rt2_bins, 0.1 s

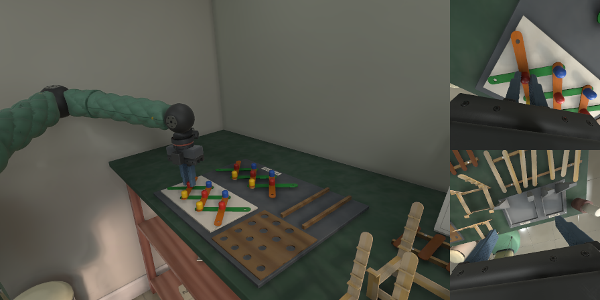R 678 -511 255, 0 0 -100, 0 -100 0, 110. L 622 303 39, 1 0 -100, 42 -91 0, 17. Base. Camera 309 -445 422, 49 80 -34, 83 -55 -9

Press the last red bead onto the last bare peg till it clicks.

0 128 128 128 128 128 128 0 128 128 127 128 128 128 255 128 128 128
